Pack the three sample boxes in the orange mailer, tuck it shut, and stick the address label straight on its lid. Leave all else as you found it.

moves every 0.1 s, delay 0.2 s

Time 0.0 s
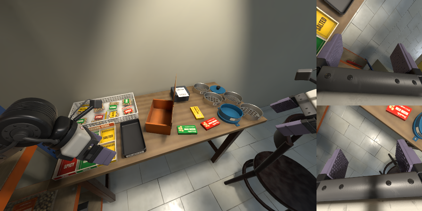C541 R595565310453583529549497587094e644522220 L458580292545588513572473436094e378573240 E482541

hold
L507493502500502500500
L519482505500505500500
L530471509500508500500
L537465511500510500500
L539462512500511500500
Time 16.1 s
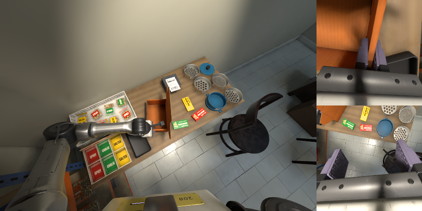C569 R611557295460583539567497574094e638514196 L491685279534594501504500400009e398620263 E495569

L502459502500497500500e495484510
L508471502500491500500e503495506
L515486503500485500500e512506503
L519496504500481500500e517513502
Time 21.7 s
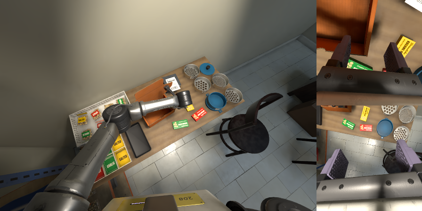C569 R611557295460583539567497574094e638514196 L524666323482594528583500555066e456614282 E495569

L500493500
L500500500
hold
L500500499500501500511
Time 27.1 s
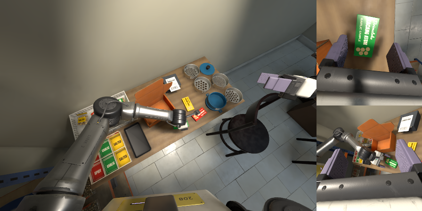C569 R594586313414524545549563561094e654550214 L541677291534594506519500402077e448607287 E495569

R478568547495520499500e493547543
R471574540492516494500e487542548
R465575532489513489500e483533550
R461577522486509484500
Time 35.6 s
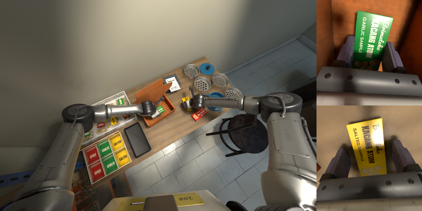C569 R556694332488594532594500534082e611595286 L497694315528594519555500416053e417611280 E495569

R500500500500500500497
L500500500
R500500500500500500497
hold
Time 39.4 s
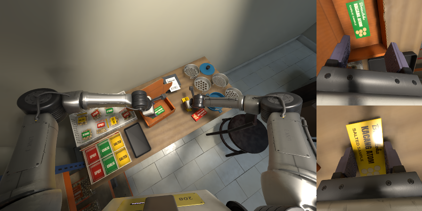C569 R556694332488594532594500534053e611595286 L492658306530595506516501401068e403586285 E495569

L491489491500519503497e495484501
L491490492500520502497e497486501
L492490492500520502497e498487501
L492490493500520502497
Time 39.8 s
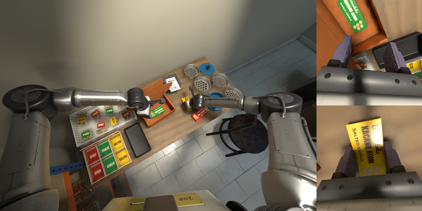C569 R556694332488594532594500534053e611594286 L487653302526596498489501401063e400580285 E495569

L493491494500519503497
L493492494501519502497
L493492494501519502497
L493493494501519502497
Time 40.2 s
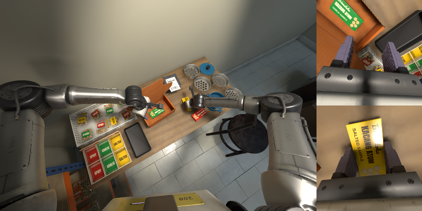C569 R556694332488594532594500534053e611594286 L484649299522597491461500408057e400575285 E495569

L494493496501520502497
R500497500 L494494496501520502497
R500486501 L494494497502519502500
R500471501 L494494497502519502500
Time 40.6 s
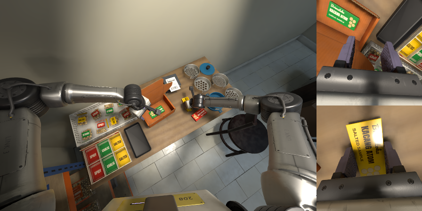C569 R556694332488594532594500534053e611594286 L481646297516598488437501422051e399572285 E495569

R500457501 L494494498502520501500
R499451500500502500500 L494495499502520501500e501491501
R491457497500508500500 L494496499502519501500
R484469493500514500500 L494496500502519502500
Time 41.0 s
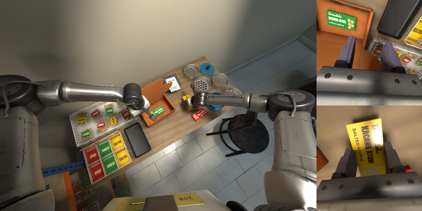C569 R556684332488594532594500534053e615588285 L479643295510599487418501443050e399570285 E495569

R479483490500517500500 L492496500502519502500
R477490490500519500500 L492496501502520501500
R476493491500519500500 L492497502502520500500
R476493491500519500500 L492497502502519500500
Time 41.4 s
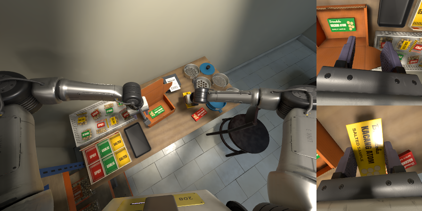C569 R550670330494594534598500518053e617583286 L476641295505599487405500467050e399566285 E495569

R476493491500519500500 L492497503502519500500
R476493491500520500500 L492498504502519500500
R475493490500520500500e475504513 L491498505503519500500e497493499
R474493490500519500500e472505513 L490498505503519500500
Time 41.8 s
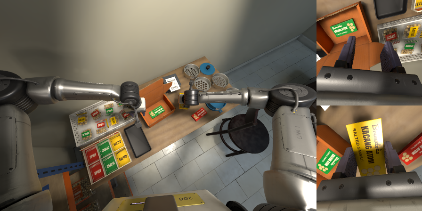C569 R541667326503594534600500490053e609586290 L473640296501599490400501495050e398565285 E495569

R473493491499519500500 L489498506502520500500
R472495490499519500500 L488499506502520500500
R470496490500519500500 L487499507502519500500
R469499490500519499500 L486499508502519499500
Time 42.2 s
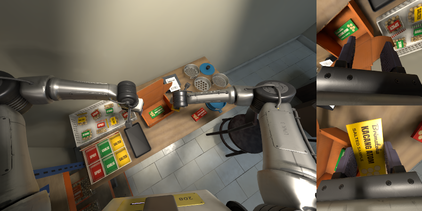C569 R530664322512594532593500463053e599589295 L469639298499600493403501523050e396563283 E495569

R468501490500519500500 L485499510502519499500
R466503489500520500500 L485499510502520499500
R464506488500519500500 L485500510502520499500
R463508489500519500500 L484500510502519499500
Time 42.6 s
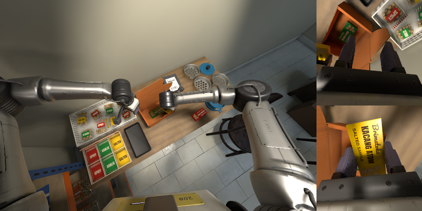C569 R517663318521594527579500439053e585594298 L463639302499600496413501549050e392562281 E495569

R466508490500516500500 L486499509502516499500
R473507492500513500500 L489499508502513499500
R485504496500507500500 L494500505501508499500e496495497
R495502499500503500500 Le499497499
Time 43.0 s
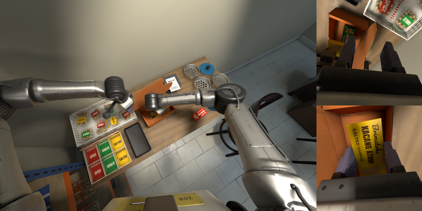C569 R503666313527594520560500420053e569601299 L457639306500600499429500570050e387561278 E495569

hold
hold
L500499499
hold
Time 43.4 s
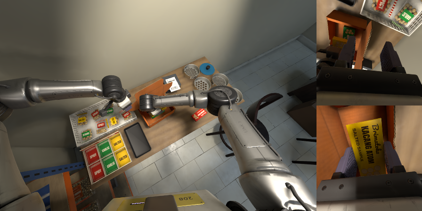C569 R499668312529594518555499416053e564604298 L455639307500600500434500575050e386560277 E495569

R499505503 L500500500
R496515508
R494525508
R495532505
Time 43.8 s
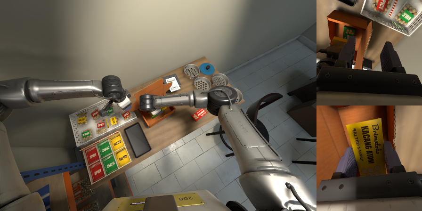C569 R499668313529594518555500416053e564604298 L455639307500600500434500575050e386560277 E495569

R499535501
R501533500501500500500
R500526500
R499518501
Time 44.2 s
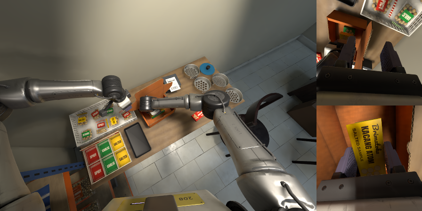C569 R497680315529594518555499416053e560609295 L455639307500600500434500575050e386560277 E495569

R500511500500500500515
hold
R500501500
hold
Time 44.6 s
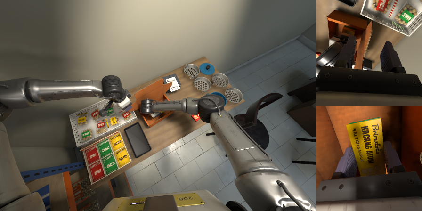C569 R497689315529594519555500416053e558614293 L455639307500600500434500575050e386560277 E495569

R500500500
hold
hold
hold
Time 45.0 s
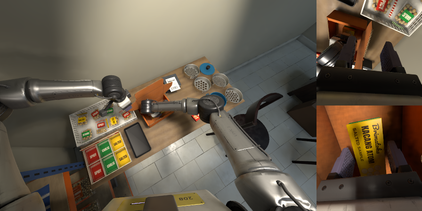C569 R497689315529594519555500416068e558614293 L455639307500600500434500575050e386560277 E495569

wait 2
R500485500e504490506
R500468499e508481511
R503454498500500501500
R510452495
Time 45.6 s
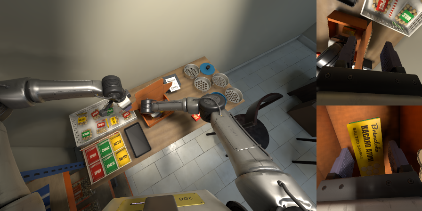C569 R497685315529594519555500416068e558612293 L455639307500600500434500575050e386560277 E495569

R525463495499500501500
R541478498499500501500
R552492502498500501500
R555500503498500502509
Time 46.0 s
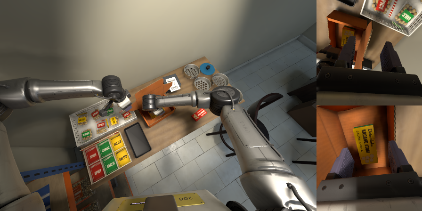C569 R504669313527594519555501417068e567604298 L455639307500600500434500575050e386560277 E495569

R554505503498499502500
R555506501498499502500
R555506500498499502500e549490483
R555507499498500503500e548489480
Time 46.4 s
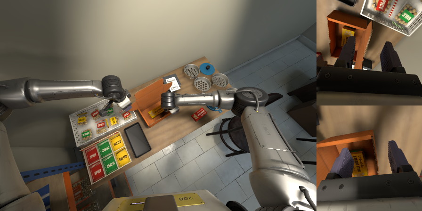C569 R526668315524596517556500417072e589600295 L455639307500600500434500575050e386560277 E495569

R554507499498500503500e547489477
R554507498498499503500e544489475
R554507498498499502500
R554507498498499502500
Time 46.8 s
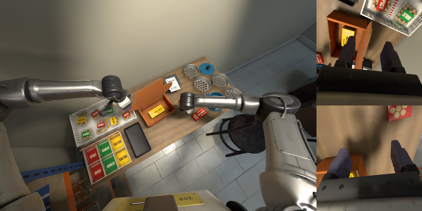C569 R549671314520597514556500417077e609596286 L455639307500600500434500575050e386560277 E495569

R554507499498499503500
R553507500498500503500
R546505501498500503500
R536504501
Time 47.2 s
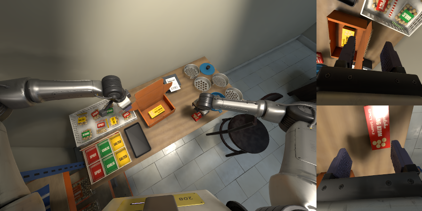C569 R571674314516598512558500418077e625592275 L455639307500600500434500575050e386560277 E495569

R520502501
R507501500
hold
hold
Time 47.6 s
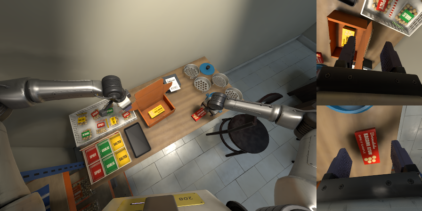C569 R584675314514598510558500418077e633589267 L456639307500600500434500575050e386560277 E495569

R496515502500499500500
R493530504
R491538504
R492536504e483518511
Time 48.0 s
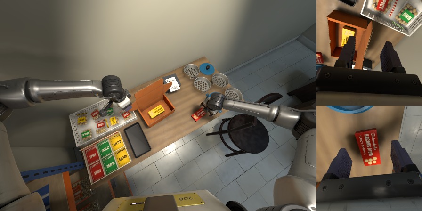C569 R583679314514598510558500419077e633590267 L456639307500600500434500575050e386560277 E495569

R496532502500499500500e485515509
R498525501
R500515500
hold
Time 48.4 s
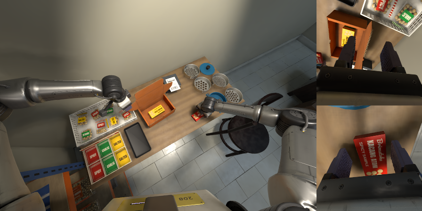C569 R580694316514599510559500419077e626597272 L455639307500600500434500575050e386560277 E495569

hold
R500499500500500500497
hold
hold
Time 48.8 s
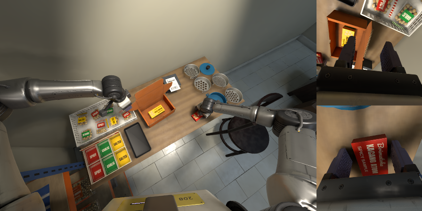C569 R580696316514598510559500419077e624600272 L455639307500600500434500575050e386560277 E495569

hold
R500500501500500500497
hold
R500500500500500500497
hold
